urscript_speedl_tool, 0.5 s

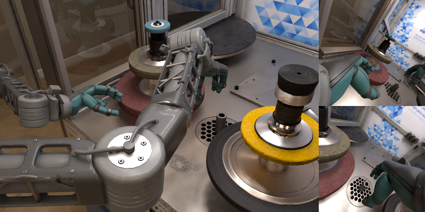R 122 504 712, 1 100 1, 71 -1 70, 65, tips 15 6 124, 23 87 126, 6 87 125, -10 40 66. L -143 518 692, 91 40 -1, -2 0 -100, 58, tips 15 -10 124, 24 -83 125, 6 -83 125, -10 -40 66. Camera 680, -2 61 79, 100 4 0

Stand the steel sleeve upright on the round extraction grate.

speedl(in_tool([-0.001, 0.001, -0.003, 0.00, 0.00, 0.00]), a=5) # right
rq_move(80) # right
set_thumb([0.000, 0.000, 0.000]) # right
set_index([0.000, 0.000, 0.000]) # right
set_middle([0.000, 0.000, 0.000]) # right
set_ring([0.000, 0.000, 0.000]) # right
speedl(in_tool([0.000, 0.000, 0.000, 0.00, 0.00, 0.00]), a=5) # left
rq_move(101) # left
set_thumb([0.000, 0.000, 0.000]) # left
set_index([0.000, 0.000, 0.000]) # left
set_middle([0.000, 0.000, 0.000]) # left
set_ring([0.000, 0.000, 0.000]) # left
